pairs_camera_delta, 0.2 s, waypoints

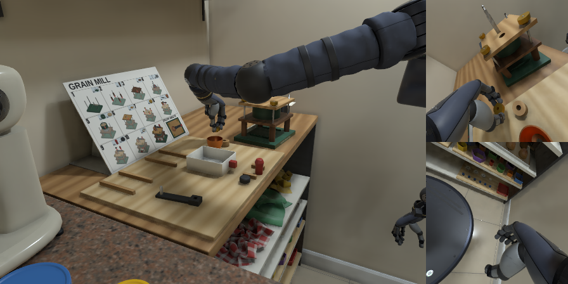R 791 405 1224, 25 97 6, -60 11 79, 60, tips 15 9 125, 21 84 126, 4 85 125, -12 85 122, -28 87 109. L 13 -54 1092, 1 94 35, -49 31 -82, 19, tips 15 -30 124, 24 -62 125, 6 -65 125, -10 -43 55, -22 -42 51. Camera 1308, -1 -94 -35

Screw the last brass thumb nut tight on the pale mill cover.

R: grip=-1 thumb thumb_x=+0 thumb_y=+0 thumb_z=+0 index index_x=+0 index_y=-1 index_z=+0 middle middle_x=+0 middle_y=-1 middle_z=+0 ring ring_x=+0 ring_y=+0 ring_z=+0 little little_x=+0 little_y=+0 little_z=+0 | L: position x=+1 y=-13 z=-5 rotation rx=+0.0 ry=-1.4 rz=-0.5 grip=-15 thumb thumb_x=+1 thumb_y=-16 thumb_z=-5 index index_x=-1 index_y=+7 index_z=-2 middle middle_x=+0 middle_y=+9 middle_z=-3 ring ring_x=+0 ring_y=+0 ring_z=+0 little little_x=+1 little_y=+0 little_z=+0
